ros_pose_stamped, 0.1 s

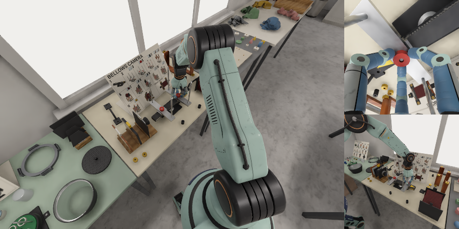R 570 -144 85, 1 0 -100, 73 68 1, 27, tips 0 -22 147, 19 10 147, -18 11 147. Base. Camera 33 177 771, 50 -26 -83, -46 -89 0
pose: {position: {x: 0.5698, y: -0.1442, z: 0.0846}, orientation: {x: 0.399, y: 0.917, z: 0.002, w: 0.004}}
gripper: {position: 0.0270}
thumb: {thumb_x: 0.0000, thumb_y: -0.0222, thumb_z: 0.1470}
index: {index_x: 0.0192, index_y: 0.0099, index_z: 0.1471}
middle: {middle_x: -0.0178, middle_y: 0.0107, middle_z: 0.1475}
base: {forward: 0.0000, left: 0.0000, turn_left: 0.000}

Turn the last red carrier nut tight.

pose: {position: {x: 0.5701, y: -0.1449, z: 0.0845}, orientation: {x: 0.586, y: 0.811, z: 0.004, w: 0.003}}
gripper: {position: 0.0099}
thumb: {thumb_x: 0.0000, thumb_y: -0.0147, thumb_z: 0.1445}
index: {index_x: 0.0106, index_y: 0.0059, index_z: 0.1430}
middle: {middle_x: -0.0107, middle_y: 0.0061, middle_z: 0.1434}
